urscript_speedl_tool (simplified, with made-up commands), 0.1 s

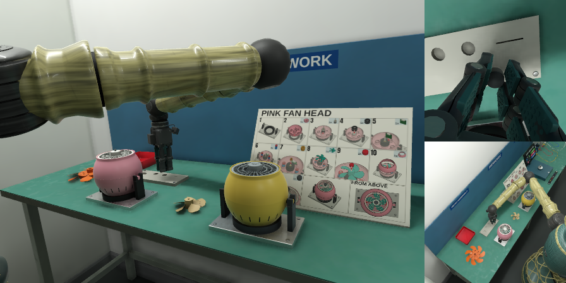R -204 303 1009, 0 100 0, 55 0 -84, 18. Base. Camera 366, -1 21 98, 100 7 0

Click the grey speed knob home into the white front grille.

speedl(in_tool([-0.079, 0.021, -0.191, 0.00, 0.00, 0.00]), a=5)
rq_move(254)
set_base([0.000, 0.000, 0.00])
